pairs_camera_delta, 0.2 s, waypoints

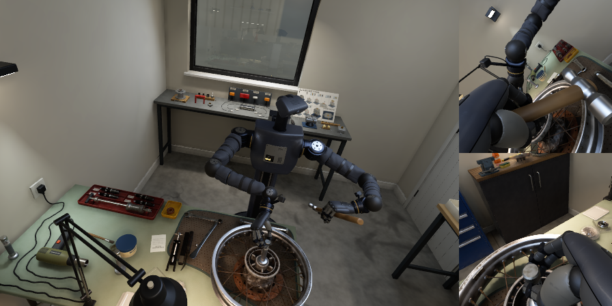R 161 395 1107, 29 95 -10, -85 20 -48, 14, tips 16 32 124, 25 61 125, 5 61 124, -9 40 58, -21 40 52. L 451 309 1212, -54 75 37, 83 55 10, 0, tips 14 -51 120, 21 -53 124, 4 -43 121, -13 -47 121, -27 -46 108. Base. Camera 1157, 11 -83 -54

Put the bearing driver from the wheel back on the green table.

R: position x=-1 y=+0 z=+0 rotation rx=-0.2 ry=+0.0 rz=-0.1 grip=-13 thumb thumb_x=+2 thumb_y=+28 thumb_z=-12 index index_x=-4 index_y=-13 index_z=-5 middle middle_x=+1 middle_y=-13 middle_z=-5 ring ring_x=+0 ring_y=+1 ring_z=-1 little little_x=+0 little_y=+1 little_z=-1 | L: position x=+0 y=-1 z=+0 rotation rx=+0.4 ry=+0.1 rz=+0.0 thumb thumb_x=+9 thumb_y=-28 thumb_z=-17 index index_x=-3 index_y=+31 index_z=-19 middle middle_x=+2 middle_y=+4 middle_z=-3 ring ring_x=+0 ring_y=+0 ring_z=+0 little little_x=-1 little_y=+1 little_z=+0 | base forward=+0 left=+0 turn_left=+0.0
